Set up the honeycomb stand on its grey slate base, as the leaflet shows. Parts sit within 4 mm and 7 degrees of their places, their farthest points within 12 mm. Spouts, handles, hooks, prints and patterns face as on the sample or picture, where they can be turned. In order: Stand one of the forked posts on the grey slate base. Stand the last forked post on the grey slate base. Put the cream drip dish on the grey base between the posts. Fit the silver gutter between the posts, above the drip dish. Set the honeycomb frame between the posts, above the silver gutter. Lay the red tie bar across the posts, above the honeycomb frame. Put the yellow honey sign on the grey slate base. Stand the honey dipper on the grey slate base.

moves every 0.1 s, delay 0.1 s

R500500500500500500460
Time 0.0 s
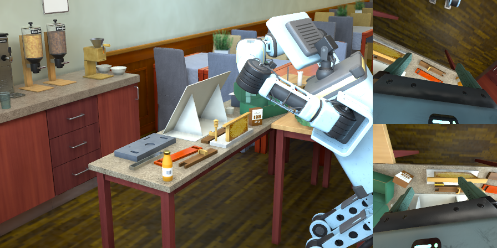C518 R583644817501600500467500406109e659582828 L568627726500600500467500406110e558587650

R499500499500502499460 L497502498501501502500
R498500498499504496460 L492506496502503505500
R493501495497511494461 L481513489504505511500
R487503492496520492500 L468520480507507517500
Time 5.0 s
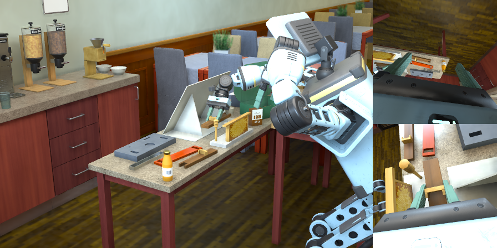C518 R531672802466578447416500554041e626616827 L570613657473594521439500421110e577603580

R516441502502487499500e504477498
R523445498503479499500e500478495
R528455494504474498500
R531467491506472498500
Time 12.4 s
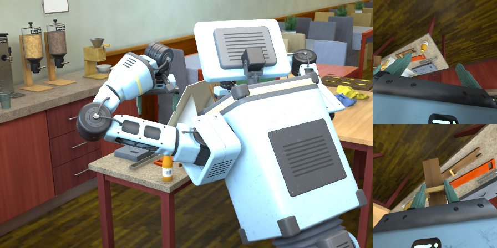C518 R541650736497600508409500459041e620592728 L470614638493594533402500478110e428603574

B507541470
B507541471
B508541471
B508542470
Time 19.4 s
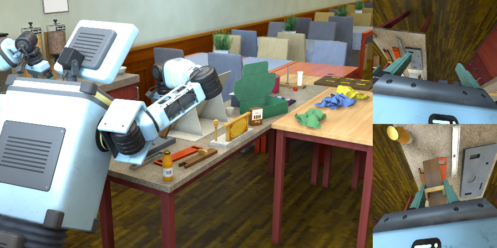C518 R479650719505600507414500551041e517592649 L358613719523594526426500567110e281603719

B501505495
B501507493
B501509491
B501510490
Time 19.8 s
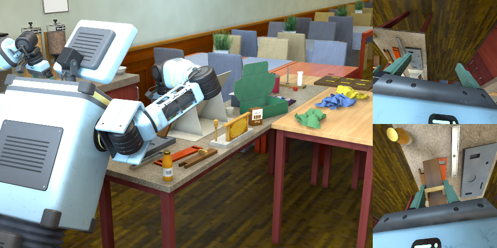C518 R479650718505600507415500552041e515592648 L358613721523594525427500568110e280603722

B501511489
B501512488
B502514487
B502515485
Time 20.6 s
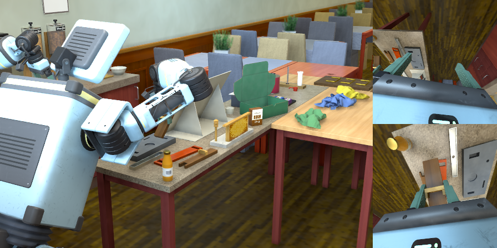C518 R476650716505600507420500560041e506592643 L356613731525594523434500575110e279603738

B503522479
B503523478
B503524476
B503525475
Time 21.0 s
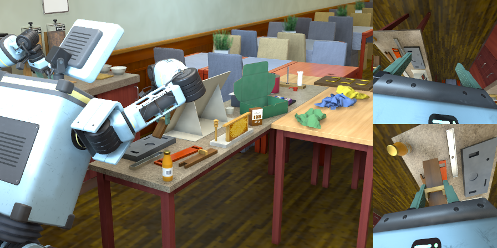C518 R474650716506600506424500565041e499592640 L355614737527594521438500579110e279603751

B503526474
B504527473
B504529472
B504530471
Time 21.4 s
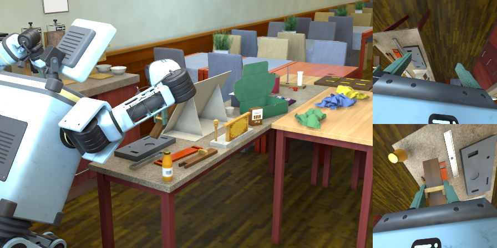C518 R472650714506600506429500571041e490592637 L355613745528594519445500583110e280603765

B504530469
B504531468
B504532468
B505533467
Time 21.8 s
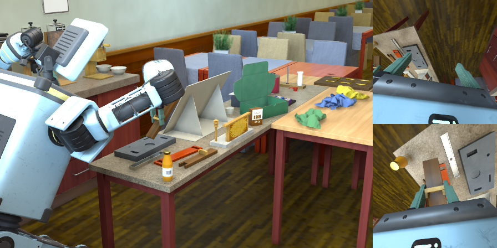C518 R469650713507600505436500577041e480592634 L356613754530594516453500588110e283603782

B505534466
B505535466
B505536465
B505537464
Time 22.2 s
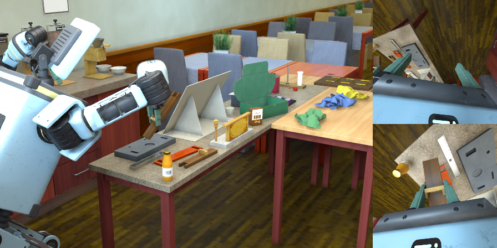C518 R465650712507600505446500584041e468592632 L357613766532594513463500593110e288603800

B505537463
B505537463
B505538462
B506539462
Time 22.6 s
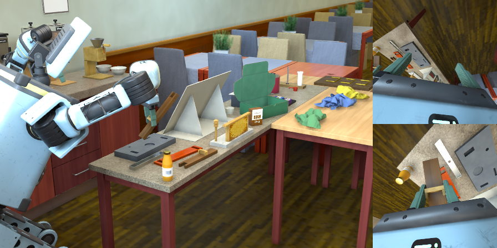C518 R462650711508600504454500589041e455592632 L360614776533594509473500596110e295603818

B506539461
B506539461
B506540460
B506540460
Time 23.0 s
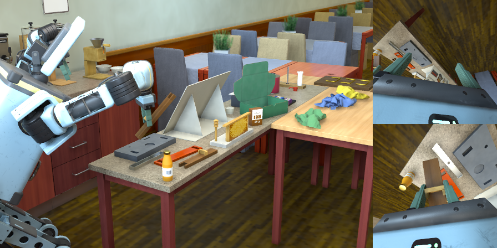C518 R458650711508600503466500594041e442592633 L365613789534594505486500599110e305603837

B505540460
B505541460
B506541459
B506541459
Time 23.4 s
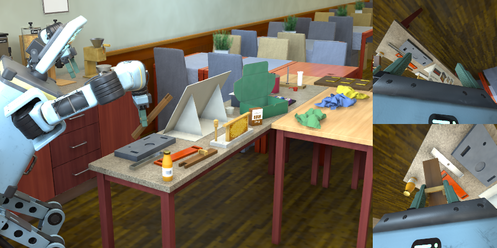C518 R453650711509600502478500598041e428592635 L371613800534594501498500600110e318603855

B506541459
B506541459
B506541459
B506541460
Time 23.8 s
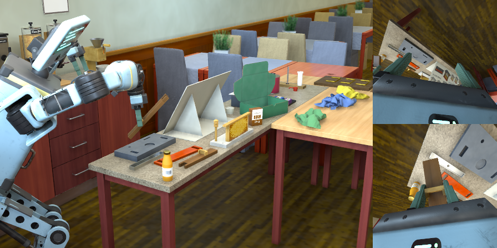C518 R450650711509600501489500599041e415592640 L378613809534594497509500600110e333603872

B506541460
B506541460
B506541459
B506540459
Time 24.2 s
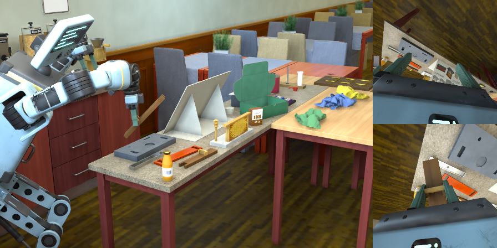C518 R446650713509600500501500600041e403592646 L386613818533594493521500598110e350603886

B506540460
B506540461
B505539461
B505539462
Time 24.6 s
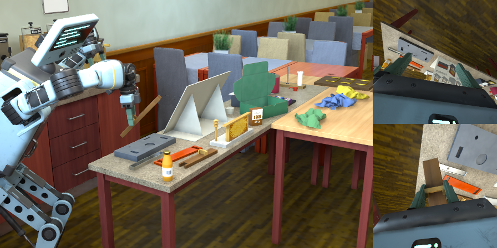C518 R442650714509600498515500599041e391592653 L397614827532594488534500594110e367603898

B505538462
B506538463
B506537463
B505536464
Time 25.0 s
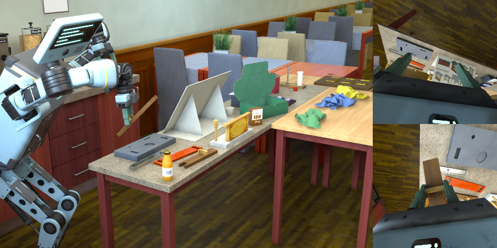C518 R439650716508600498525500597041e381592661 L406613833531594485543500590110e386603907

B505536464
B505535465
B505534466
B504533467
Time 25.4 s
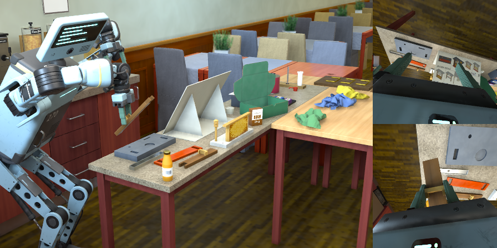C518 R436650718508600497536500593041e373592670 L417614838529594482554500584110e404603914

B504533468
B504532469
B504531470
B504529470
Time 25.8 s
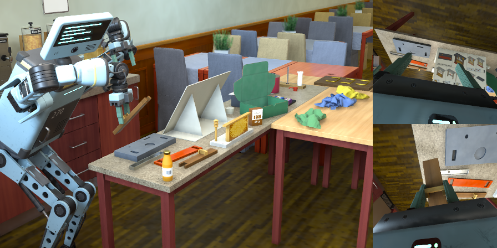C518 R434650721508600496544500590041e366592678 L425614841527594479561500579110e420603919

B504528471
B504528472
B504527474
B503526475
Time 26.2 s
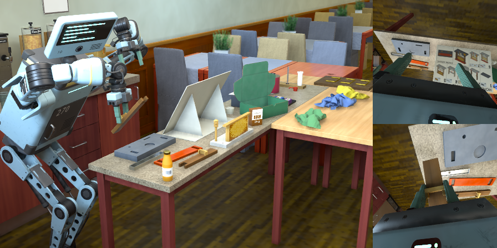C518 R432650722507600495552500586041e361592686 L433613843525594477568500574110e435603921

B503524476
B503523477
B503522478
B503521479
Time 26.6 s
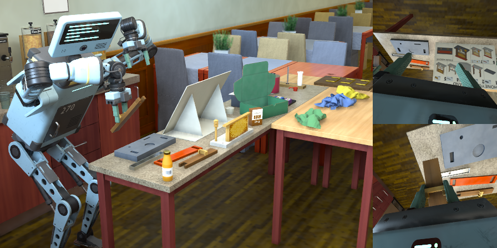C518 R430650724507600495558500581041e357592693 L442614845523594475573500568110e448603922

B502519481
B502518482
B502517483
B502516485
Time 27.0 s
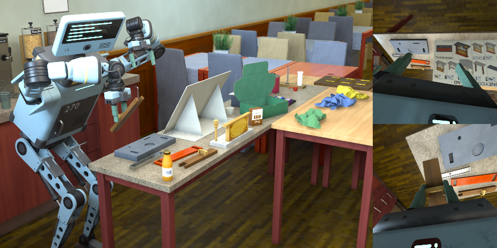C518 R429650726507600494562500578041e354592699 L446613846522594474577500564110e457603922

B502514486
B502513487
B501512488
B501510490
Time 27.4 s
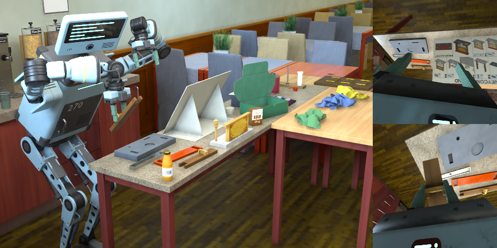C518 R428650727506600494566500576041e353592703 L451614846521594473579500561110e465603922

B501508492
B501507493
B501506494
B500505495
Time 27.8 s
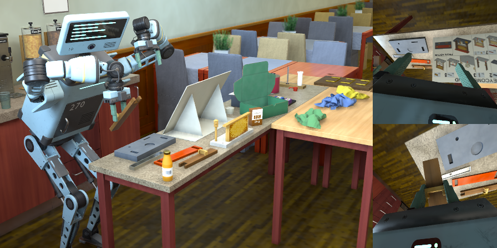C518 R428650728506600494567500574041e352592705 L453614846520594472581500559110e469603922

hold
B500502499
B502502500
B505505500
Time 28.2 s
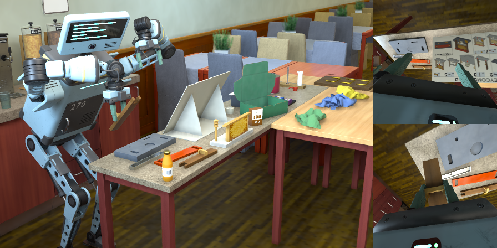C518 R428650728506600494568500573041e352592706 L454613846520594472581500558110e470603922

B509510500
B514516500
B518522500
B522527500
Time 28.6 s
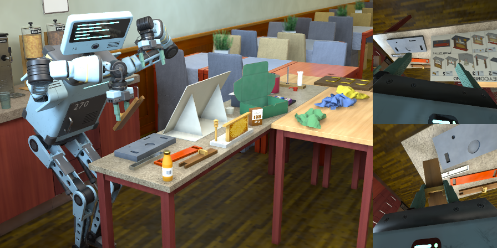C518 R434650730506600494568500573041e360592708 L461613848520594472581500559110e478603924

B525530500
B527532500
B529534500
B530536500
